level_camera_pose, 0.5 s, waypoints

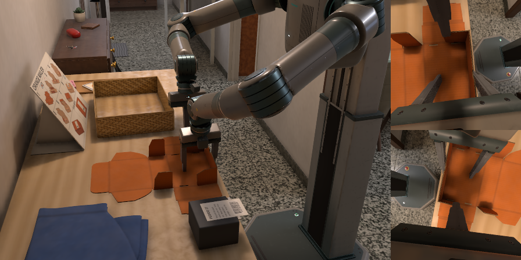R -22 718 1364, 4 98 -17, -97 0 -24, 0. L 13 768 1251, -2 96 28, 97 -4 23, 90. Base. Camera 788, 0 45 89, 100 0 0
R495680591504598483403500476000 L503692563498596528597496523090 B500500500

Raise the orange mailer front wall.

R472673586504599483403500475000 L503694564499596528597495524090
